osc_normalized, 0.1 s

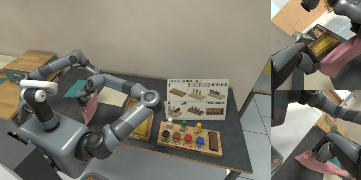R 324 99 238, 0 4 -100, -20 98 4, 0, tips 17 38 123, 24 54 125, 6 52 124, -14 43 56. L 516 137 263, -2 -2 -100, -19 98 -1, 0, tips 17 -33 123, 23 -47 124, 6 -44 123, -14 -43 56. Base. Camera -182 -542 994, 66 35 -66, 44 -90 -3

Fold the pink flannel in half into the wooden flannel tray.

[0.029, -0.092, 0.001, 0.000, 0.000, 0.000, 1.00, 0.000, 0.000, 0.000, 0.000, 0.000, 0.000, 0.000, 0.000, 0.000, 0.000, 0.000, 0.000, 0.030, -0.091, 0.002, 0.000, 0.000, 0.000, 1.00, 0.000, 0.000, 0.000, 0.000, 0.000, 0.000, 0.000, 0.000, 0.000, 0.000, 0.000, 0.000, 0.000, 0.000, 0.000]
